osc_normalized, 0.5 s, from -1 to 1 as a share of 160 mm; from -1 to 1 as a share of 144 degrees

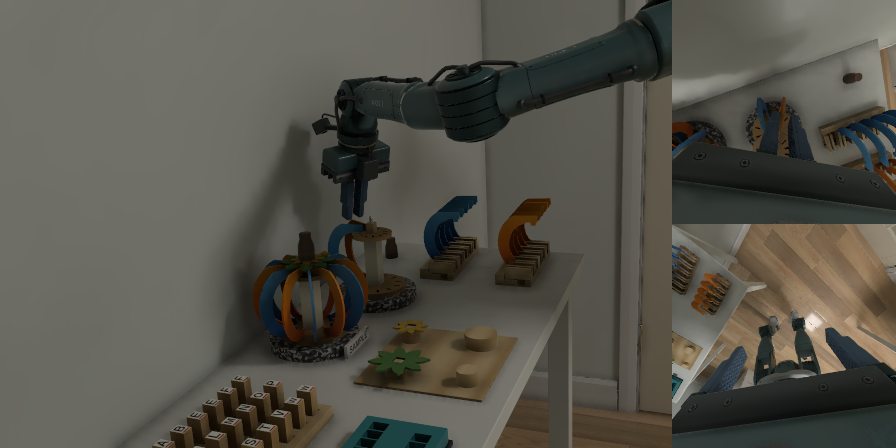R 345 -72 406, 0 0 -100, 0 -100 0, 110. L 541 502 149, 25 1 -97, 10 -99 2, 13. Base. Camera -688 1134 518, 87 -42 -27, -46 -89 -8

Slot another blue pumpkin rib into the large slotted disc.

[0.000, 0.000, 0.000, 0.000, 0.000, 0.000, -1.00, -0.048, -0.521, 0.078, 0.001, 0.007, 0.112, 0.76, 0.000, 0.000, 0.000]
